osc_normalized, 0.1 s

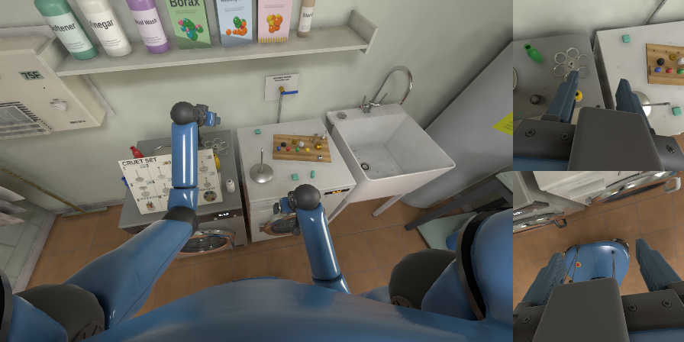R 392 -156 202, 26 5 -97, 0 -100 -5, 94. L 735 127 374, 69 -18 -70, -26 -97 0, 52. Base. Camera 102 -7 909, 56 -5 -83, -8 -100 0

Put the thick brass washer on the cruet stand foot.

[0.000, 0.000, 0.000, 0.000, 0.000, 0.000, -1.00, 0.000, 0.000, 0.000, 0.000, 0.000, 0.000, -0.10, -0.010, 0.150, -0.021]
